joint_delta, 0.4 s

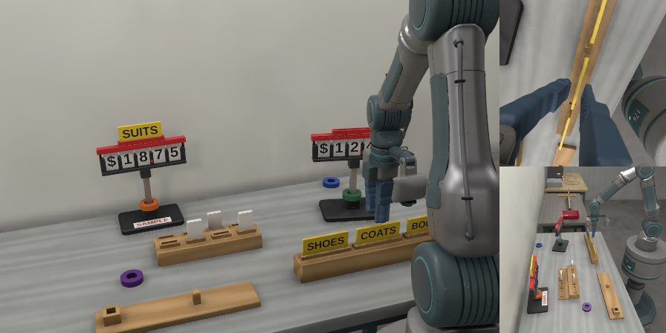R joints 28 16 123 0 41 -104, 409 -201 127, 0 0 -100, -97 25 0, 22. Torso joints 124. Base. Camera -397 604 747, 79 -46 -40, -52 -86 -4

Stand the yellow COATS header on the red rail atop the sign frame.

R501530507500465494500 B500500500
